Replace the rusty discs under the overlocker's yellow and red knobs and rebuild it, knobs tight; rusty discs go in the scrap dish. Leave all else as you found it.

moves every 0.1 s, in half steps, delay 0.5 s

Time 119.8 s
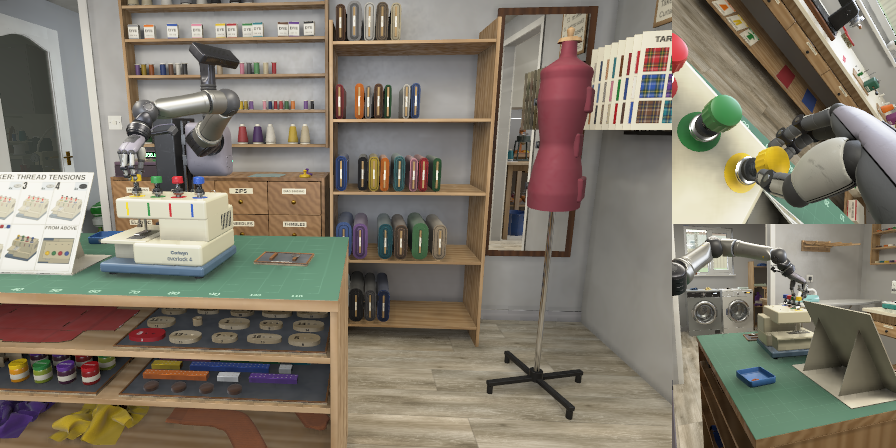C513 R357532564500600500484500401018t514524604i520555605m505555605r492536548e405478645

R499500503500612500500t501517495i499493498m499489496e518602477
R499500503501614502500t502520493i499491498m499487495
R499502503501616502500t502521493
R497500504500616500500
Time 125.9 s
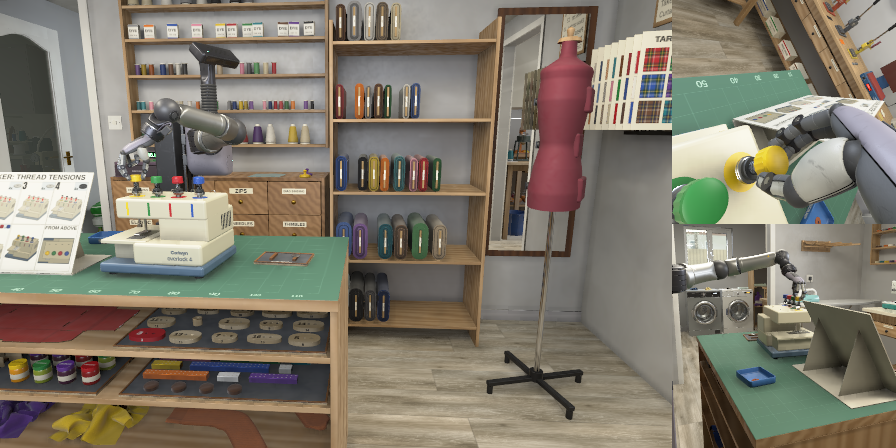C513 R357532564501600500402501480020t512523604i520556605m505556605r492536547e409503638

Rt501497500i500504500m500504500
Rt501494500i500506500m500507500r500499502
Rt501495500m500505500r500499504
Rr500499504
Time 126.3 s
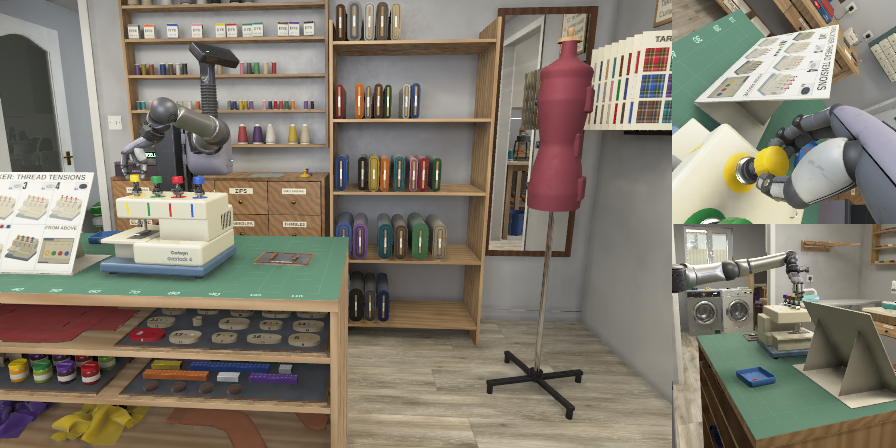C513 R357532564500600499404500527022t511522604i520556605m505556605r492536547e397503631

Rr500499505
Rr500499504
R499498503500494500500r500499504
R499498503500482500500
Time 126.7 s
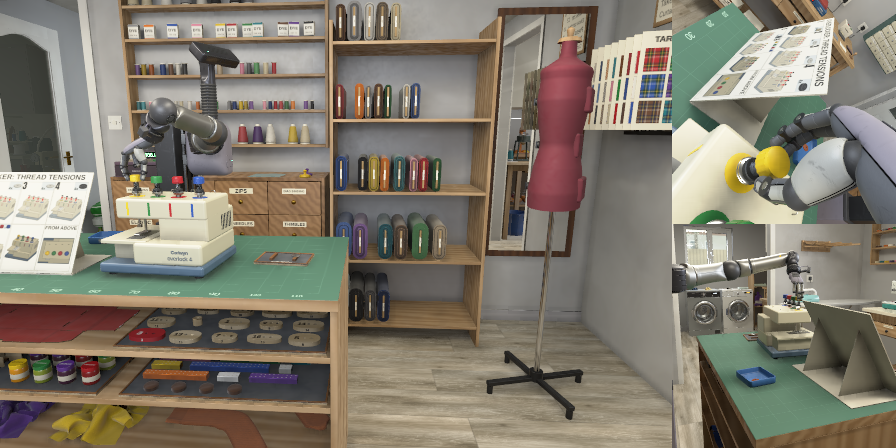C513 R357532564500600500405500530030t512518604i520561605m505561605r492536547e396502631

R502498504500454500500e548512522
R502498504500418500500
R502498504500390500500
R500496504500376500500e574474556
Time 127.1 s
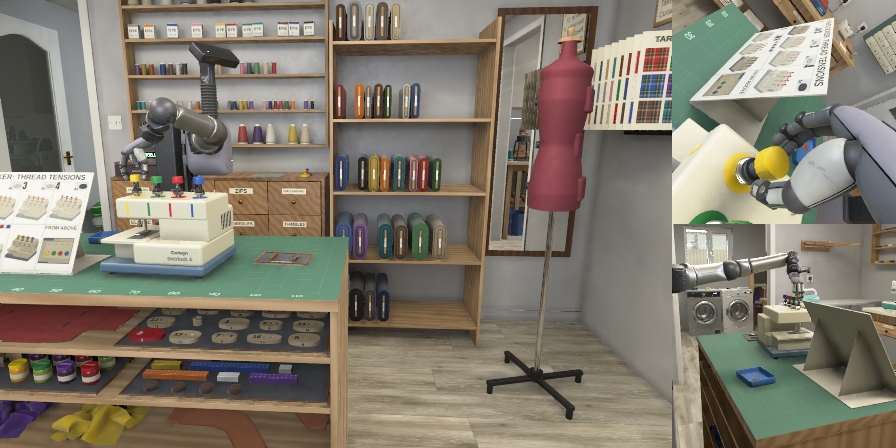C513 R357532564500600500405500530036t512515604i520564605m505564605r492534553e396502631

R498496505498372501500
R497498504499372503500
R497498504497372504500e495400530
R497498504497372504500
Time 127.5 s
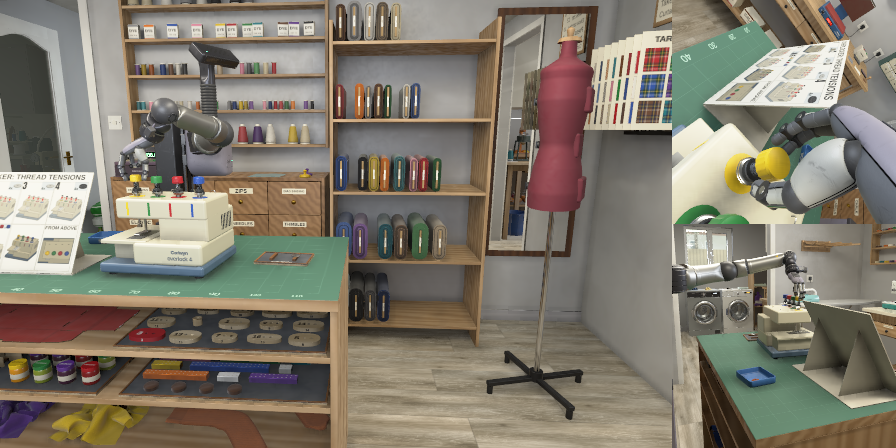C513 R357532563501600500400501507036t512515604i520564605m505564605r492533556e403503634

R497496504497370504500e433394501
R497496504499370503500
R496498502498370501500e397436475
R498498501498370501500
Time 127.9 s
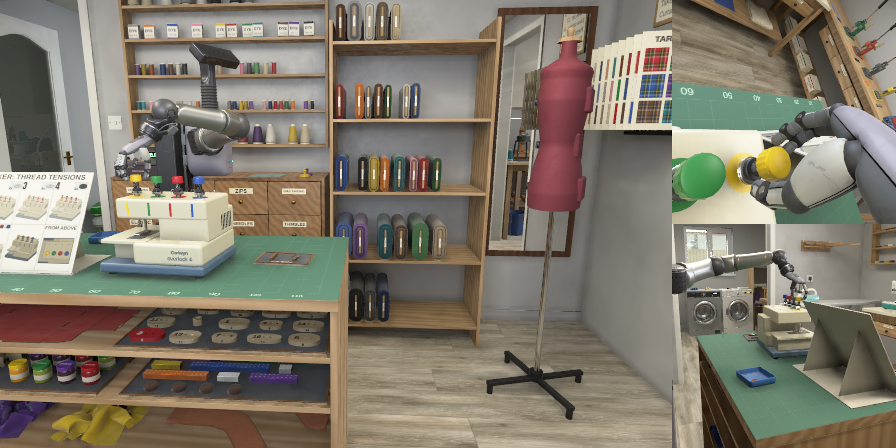C513 R357532564502600501421502439036t512515604i520564605m505564605r492533556e413495643

R498498501498368501500
R501498502498368501500
R499498503497370499500e393532450
R499500503497370499500e403564444
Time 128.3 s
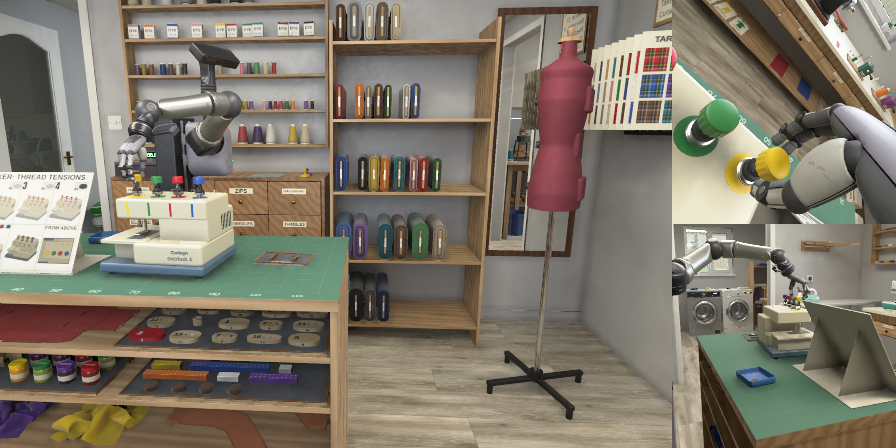C513 R357532564500600501484501401036t512515604i520564605m505564605r492533556e404478644

R499500503500380500500t500505500i500495500m500496500
R502502504500398500500
R503500505500428500500i500495500m500496500
R504500507500460500500t500504500i500495500m500496500
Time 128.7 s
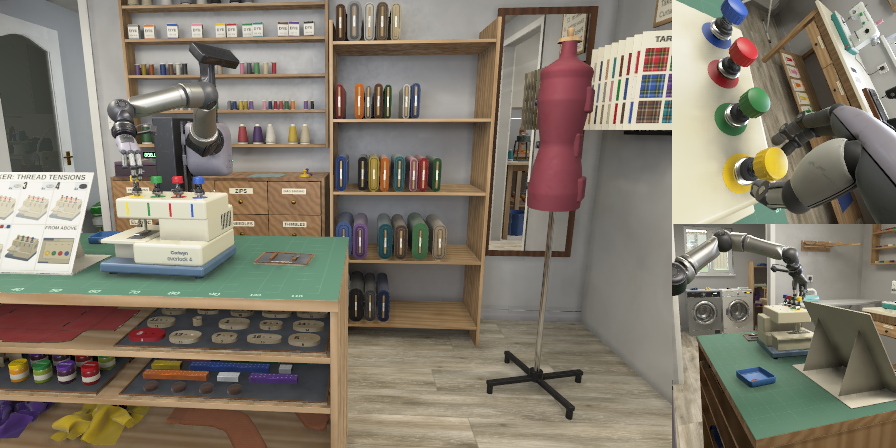C513 R357532564499600501556501417036t512515604i520564605m505564605r492533556e386472638

Rm500496500
Rt500503500i499500500m500496500
Rt501506499i499496499m500498499
Rt502521493i498488496m500491496r500500498
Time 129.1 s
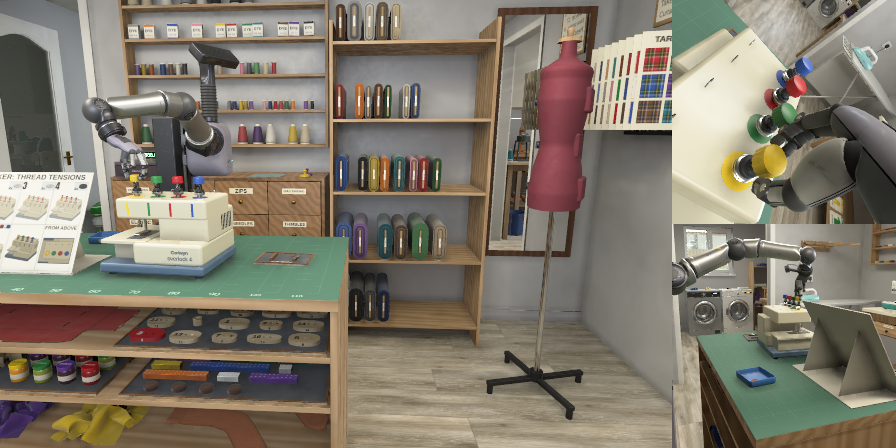C513 R356532563499600500596500474030t512518604i520560605m505561605r492533556e370483630

R501498502500504500500t504534484i498481493m499485492
R501496502500522500500t505535483i498480493m499484493r500500497
R502496504500546500500i497480492m499483492e543470514
R504496503500578500500t505531485i496480493m500484493r500500498
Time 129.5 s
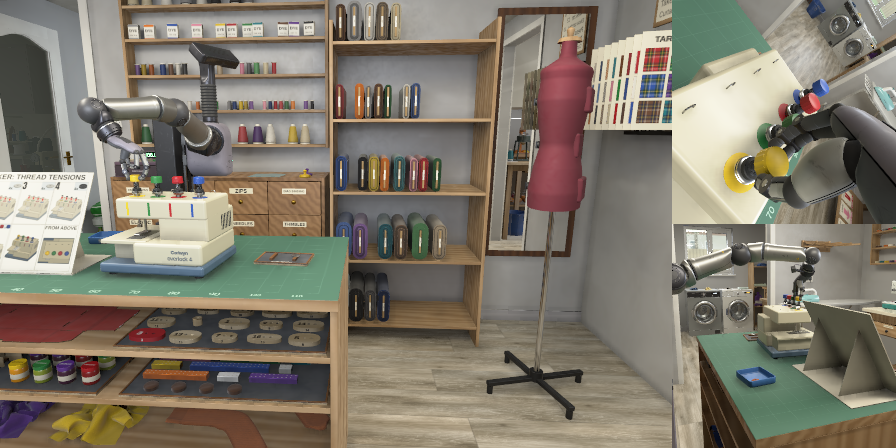C513 R357532564500600500600500491023t512522604i520557605m505556605r492533556e366486629

R504496503500604500500t504527488i497483494m500487495r500500498
R504496503500618500500t503523491i499486495m500490496r500500498e601450542
R502498504500624500500t502518494i499488497m500492498r500500498
R504498503500626500500t502513496i499491498m500495498r500500498
R502498504501626502500t502510497i499493498m500496499r500501498e608502543
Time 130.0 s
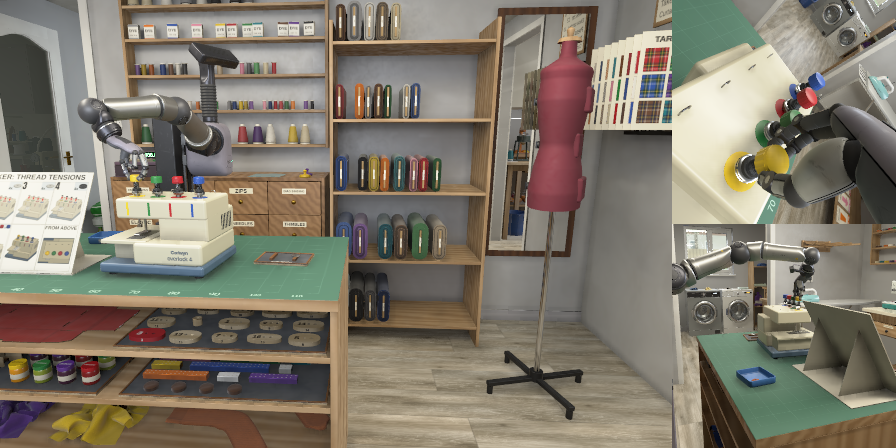C513 R356532564500600500598500480018t512525604i521556605m504555604r492533553e368484630

R502498504501626502500t502507498i499495498m500498499
R502498504501626502500t502506499i499496499
R502498504498626501500t502510498i498494499m500496499r500501499e595568523
R501498502498626501500t503517495i498491497m500493497
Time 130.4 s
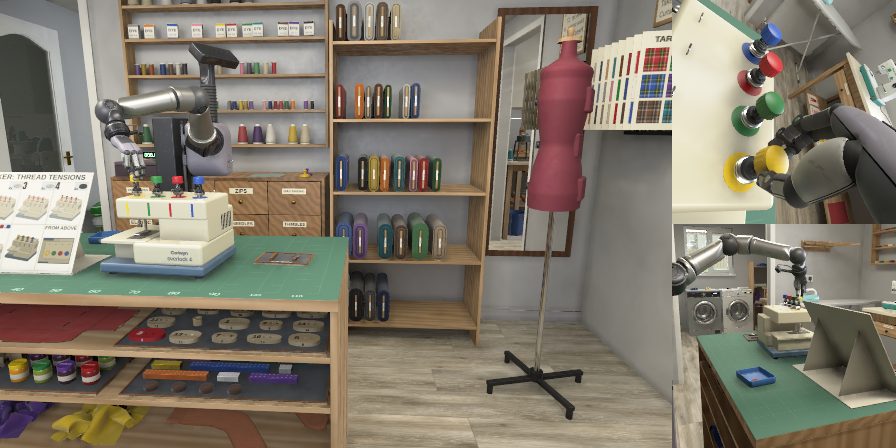C513 R356532564500600500567500426019t512524604i520555605m505555604r492534550e384475636

R501498502498626501500t504521493i498488496m500491496e562610497
R501498502498626501500t503519494m500492497r499501499
R501498502498626501500t504520494i498488497m500491497
R501498502500628500500e475580461
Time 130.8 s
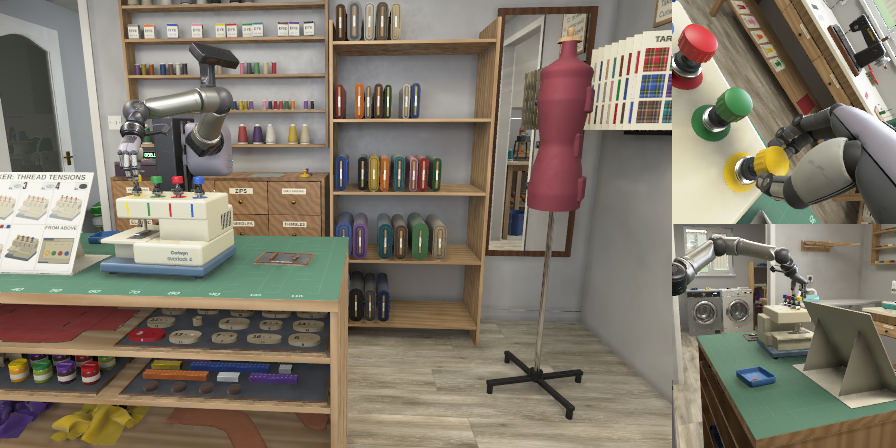C513 R357532564500600501500501400021t512522604i520556605m505555605r492534548e402477643

R500498500500628500500t505519494
R498498501501626502500t504517495i499489497m500492498
R499498503501610502500t504514496i499490497m500493498
R499498503501588502500t503510497i499493498m500495498
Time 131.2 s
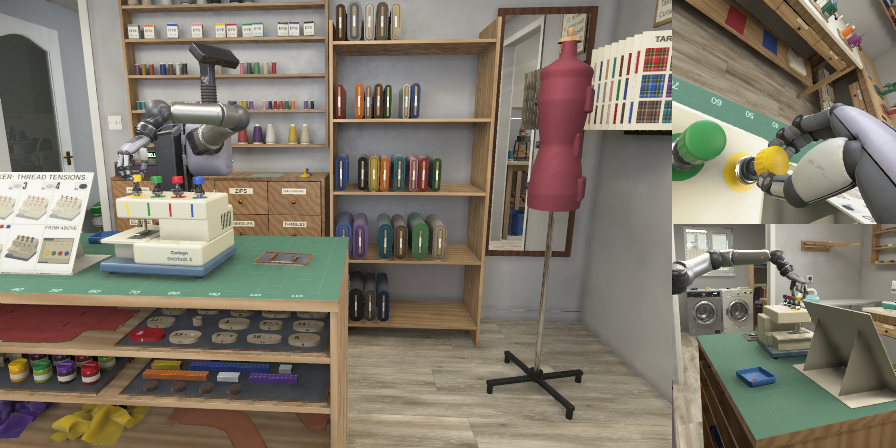C513 R357532564500600501433501426019t511523604i520555605m505555604r492536547e413493644

R499500503502556499500t501503499i499498499m500498499
Rt500499500i499501500m500501500
Rt501499500i500503500m500502500
Rt501498500i500504500m500503500
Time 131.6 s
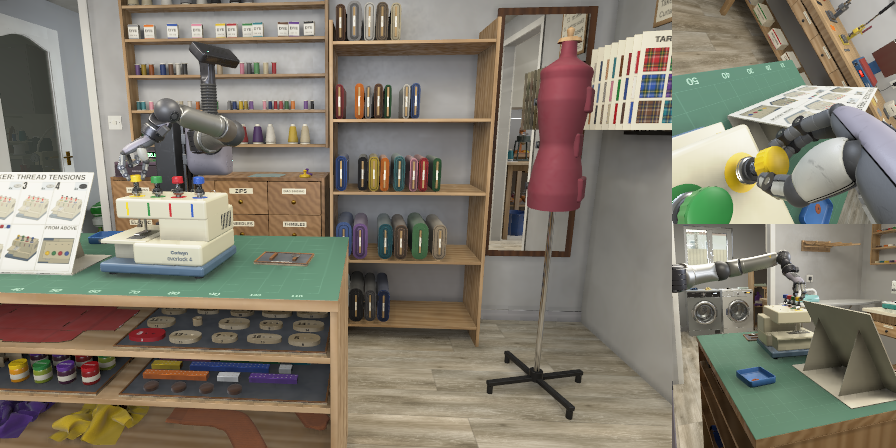C513 R357532564501600500401501489019t511524604i520555606m505555605r491536547e407503636

Rt501497500i500504500m500504500
R499498503500500500500t501493500i500506500m500506500r500499504
Rt501495500
Rt501497500r501499504
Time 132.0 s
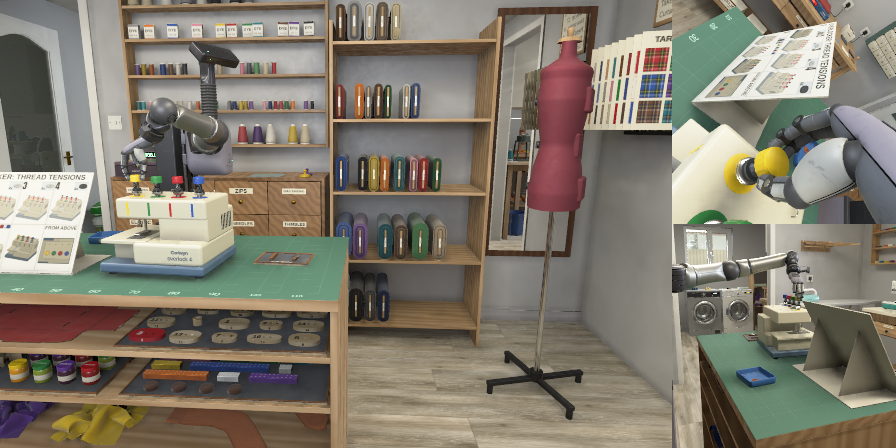C513 R357532564500600500404500528022t510522604i520556605m505556605r491536547e397503631

Rr501499504
R502498504500498500500t501500500r500499504
R502498504500488500500r500499503e512510505
R502498504500470500500r500500502
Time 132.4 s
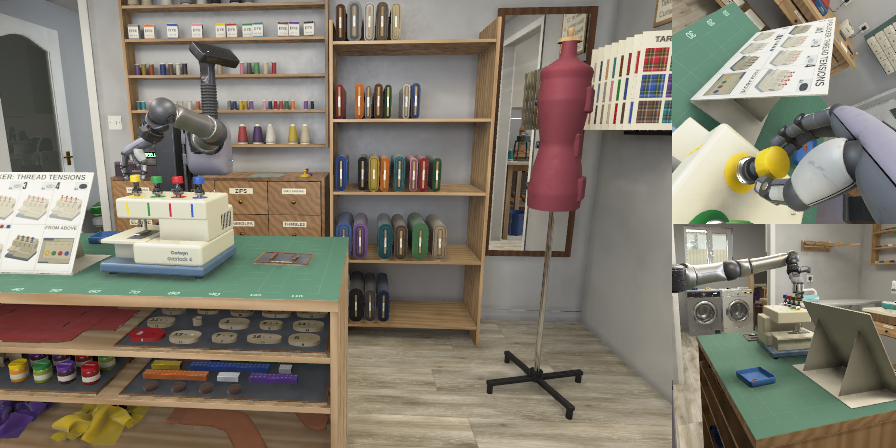C513 R357532564500600500404500529030t511518604i520561606m505561605r491536548e396502630

R501498502500438500500
R501498502500404500500
R500498504498382501500e582484554
R499498507498374501500
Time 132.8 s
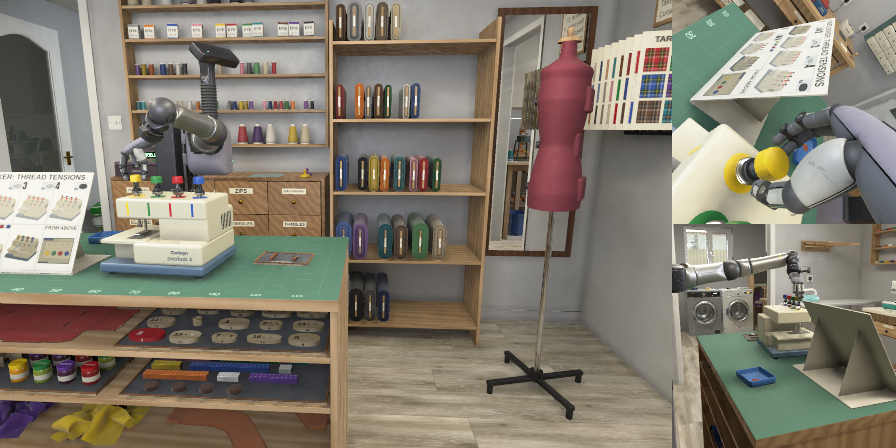C513 R357532564500600500404500529036t512515604i520564606m505564605r492534553e396502631

R498498505499372503500e543442548
R497498504499372503500
R497496504497370504500e480396522
R497496504497370504500
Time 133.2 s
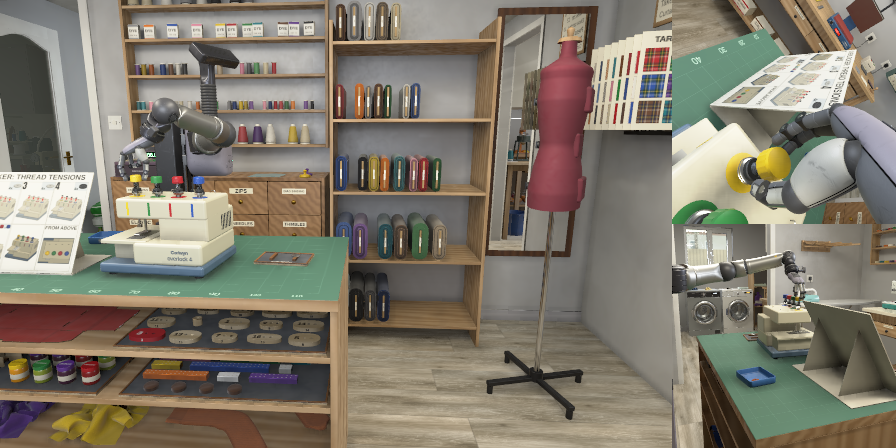C513 R357532563501600500400501499036t512515604i520564606m505564605r492534555e404503635

R497496504497370504500
R496498502498370501500e402420481
R496500502498370501500
R498498501498370501500
